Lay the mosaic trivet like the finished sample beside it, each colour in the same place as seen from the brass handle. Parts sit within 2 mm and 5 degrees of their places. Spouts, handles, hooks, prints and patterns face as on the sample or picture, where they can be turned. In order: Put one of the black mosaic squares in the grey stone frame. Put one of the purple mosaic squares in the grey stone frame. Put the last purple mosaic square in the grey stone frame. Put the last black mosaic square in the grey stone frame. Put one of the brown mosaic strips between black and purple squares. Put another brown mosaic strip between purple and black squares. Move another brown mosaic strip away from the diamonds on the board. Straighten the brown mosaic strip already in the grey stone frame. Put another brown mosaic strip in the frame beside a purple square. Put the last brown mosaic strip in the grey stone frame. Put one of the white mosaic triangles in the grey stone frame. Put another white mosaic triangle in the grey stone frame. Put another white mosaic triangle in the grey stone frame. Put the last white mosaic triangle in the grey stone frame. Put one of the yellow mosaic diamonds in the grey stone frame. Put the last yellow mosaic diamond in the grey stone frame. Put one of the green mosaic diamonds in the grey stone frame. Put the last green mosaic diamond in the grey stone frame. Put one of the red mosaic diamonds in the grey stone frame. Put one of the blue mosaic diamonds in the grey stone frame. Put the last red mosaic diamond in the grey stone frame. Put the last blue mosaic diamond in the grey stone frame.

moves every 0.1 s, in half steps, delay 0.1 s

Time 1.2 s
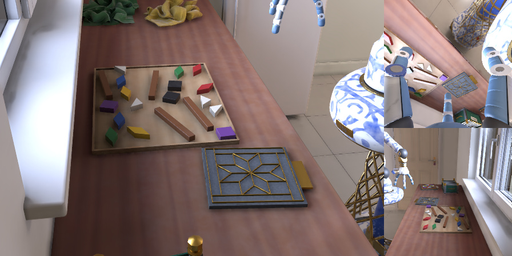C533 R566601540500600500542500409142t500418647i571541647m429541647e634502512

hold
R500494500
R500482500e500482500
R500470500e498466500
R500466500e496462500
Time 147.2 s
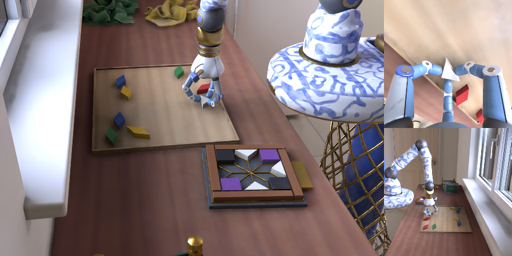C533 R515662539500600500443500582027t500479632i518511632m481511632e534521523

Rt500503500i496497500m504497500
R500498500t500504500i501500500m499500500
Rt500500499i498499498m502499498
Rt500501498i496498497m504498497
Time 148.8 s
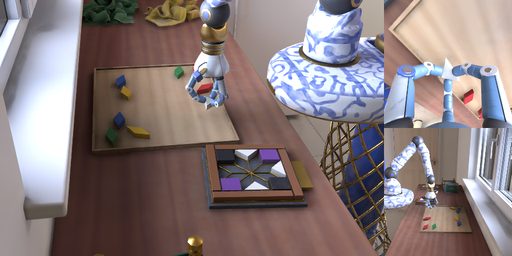C533 R516653519500600500443500582020t500482633i515508632m485509633e547516505

R511494392e551510429
R511496392500500500500e550514431
R511498394500502500500e546516439
R511500394
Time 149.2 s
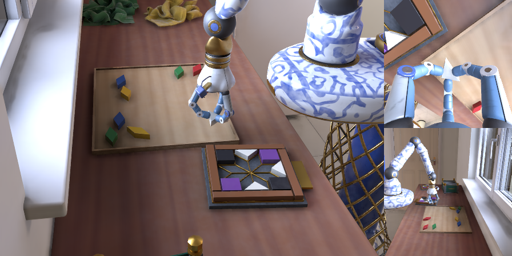C533 R518651497500600500443500583020t500482633i515508632m485509633e557518490

R511502394
R510504397
R510508401
R510512407499502498500
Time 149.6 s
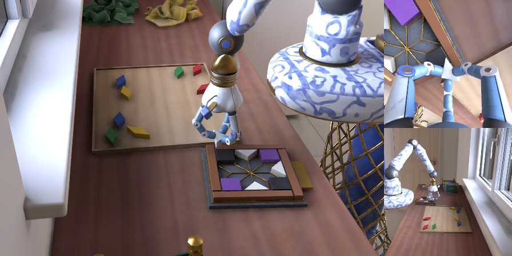C533 R520652474500600500444499583020t500482633i515508632m485509633e566522479

R508516427
R505516449
R501512474
R500506489
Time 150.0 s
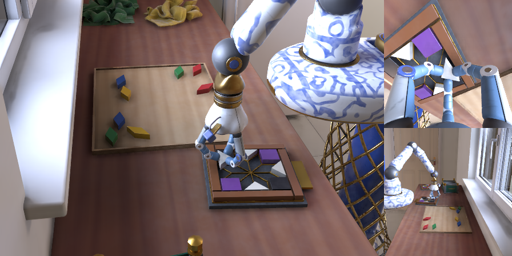C533 R521655459500600501445500584020t500482633i515508632m485509633e570529471

hold
hold
hold
hold
R501504502500502500500
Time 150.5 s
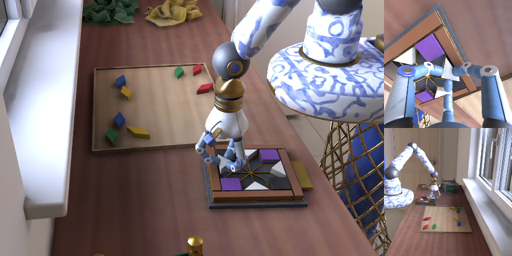C533 R521656457500600500445500583020t500482633i515508632m485509633e570529471

R501510502500504500500
R500516500
R500518500t500503498i496499499m504497497
R500514500
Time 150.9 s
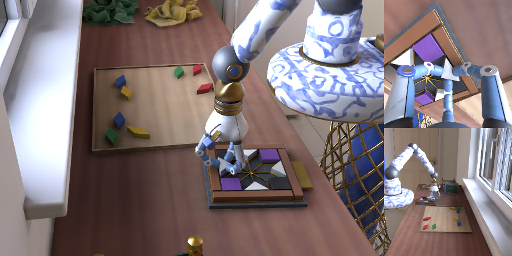C533 R521658457500600500446500584020t500482633i515508632m485509633e569530470

R500508500
hold
hold
R498500501500492500500m505499498
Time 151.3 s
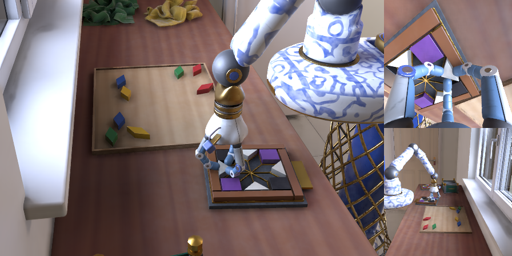C533 R521660457500600500446500584020t500482632i515509633m484508632e569532470

R498500501498484501500
hold
R500500500500496500500
hold
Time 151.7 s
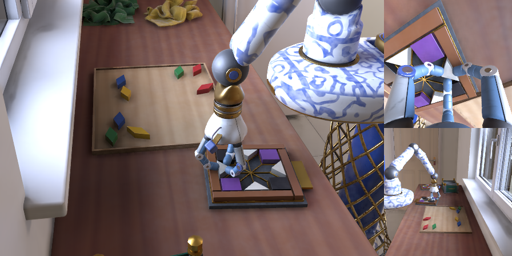C533 R521660458500600499441500580020t500482632i515509633m485508633e567531470

hold
hold
Rt500502499i496497498m505500498
R502500499
hold
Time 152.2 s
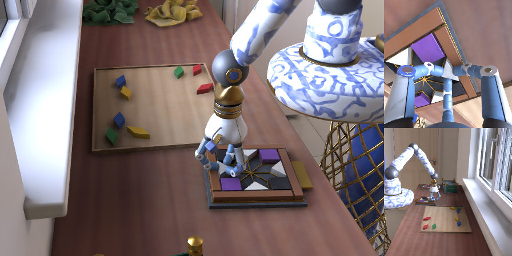C533 R521660457500600500440500580020t500482632i515509633m485508633e568531470

hold
hold
Rt500501500i498499499m502500499
Rt500501500i499500500m500499500
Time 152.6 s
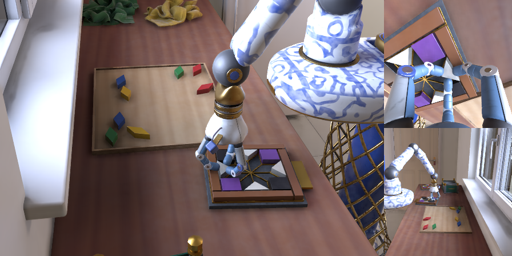C533 R521660457500600500440500580020t500482632i515509633m485509633e568531470

Rt500499500i501501500m499501500
Rt500498500i502501500m498501500
Rt500497500i503501500m498502500
Rt500496500i504502500m497502500
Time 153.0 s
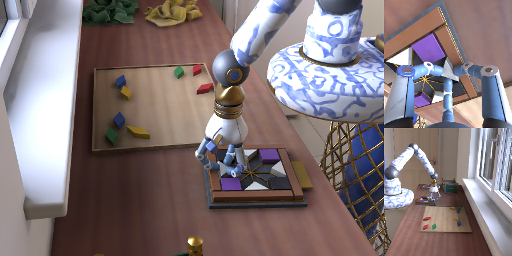C533 R521660457500600500440500580022t500481633i516510633m484509633e568531470

Rt500492500i509505500m493505500
Rt500491500i512507500m491505500
Ri511507500
Ri509505500
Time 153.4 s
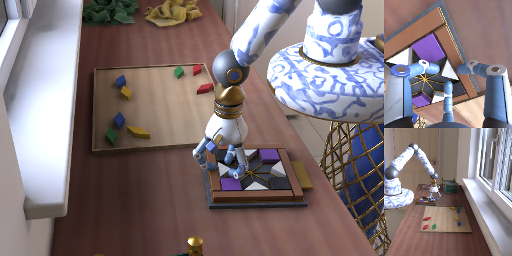C533 R521660457500600500440500580037t500473633i523513632m478513633e568531470

hold
Ri503501500
R501494502i501500500
R499484503i499499501
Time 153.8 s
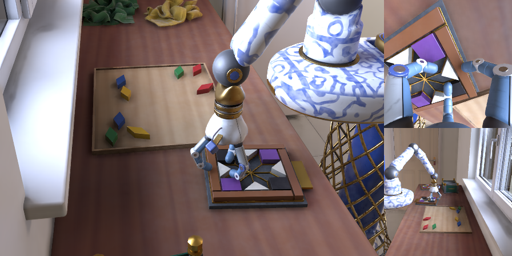C533 R521660457500600500440500580048t500470633i531518632m474515633e568531470

R487478511i496498501e506492504
R466476525500502500500i495498500e493492509
R444478541500504500500i496498500
R426482554500506500500
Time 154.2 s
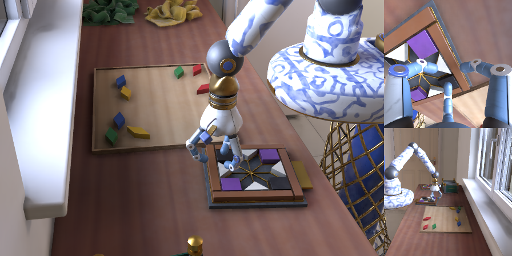C533 R517655461500600500441500581046t500470633i528516633m474515633e568530472

R416488562500506500500
R412492563501506502500
R414496562501504502500
R414500564500504500500
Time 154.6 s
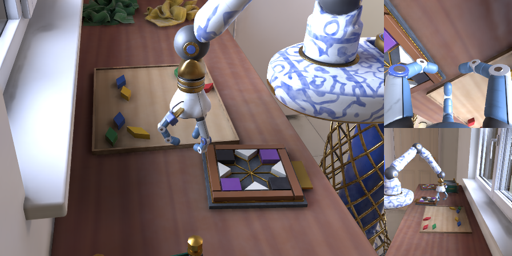C533 R500653473500600500445500583045t500470633i526515633m474515633e557530477

R414504564500506500500
R414508564501506502500
R418510561501506502500
R421514558
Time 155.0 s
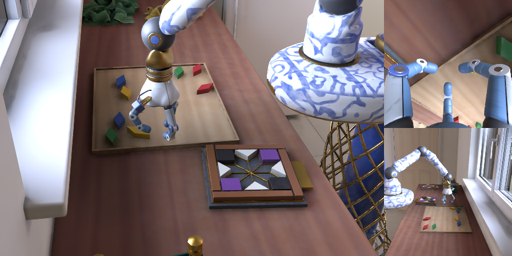C533 R482654487500600500448500585045t500470633i526515633m474515633e544536482

R433518549500504500500
R451520536
R472518523499502503500
R486512509
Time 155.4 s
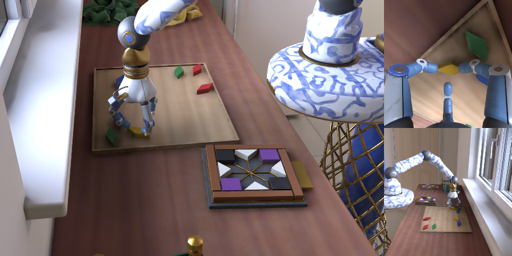C533 R469658496501600500450500587045t500470633i526515633m474515633e533544488

hold
hold
hold
hold
R503510501i498499500m503498500
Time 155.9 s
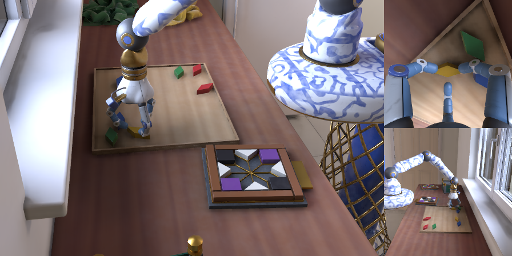C533 R468659497500600500450500587045t500470633i526515633m474515633e531545489

R503518501t500502500i496497500m505497500
R500516500
R500510500t500506500i496497500m505497499
Ri496498500m505497499
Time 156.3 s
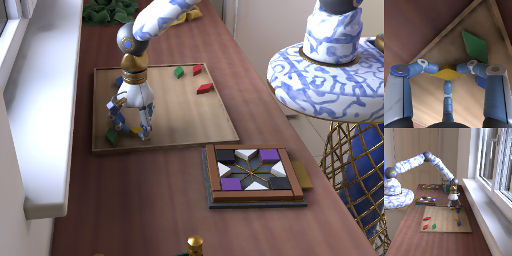C533 R468662497500600500450500587037t500472633i523513633m478512633e531547489

Rt500504500i495498500m505497500
Rt500498500i498499500m501500500
Rt500501499i497499498m503499498
Rt500502498i496498497m504498497
